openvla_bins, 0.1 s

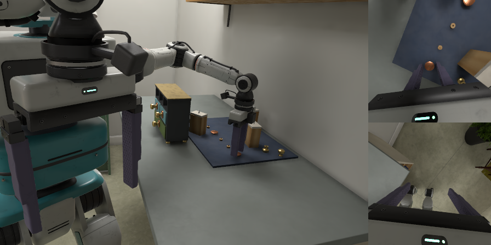R -130 99 380, -6 93 36, -69 22 -68, 128. L 200 105 1061, -6 93 36, 57 -26 78, 45. Base. Camera 497, 6 -93 -36

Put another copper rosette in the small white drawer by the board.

128 128 128 128 128 128 255 128 129 128 128 128 128 89 128 128 128
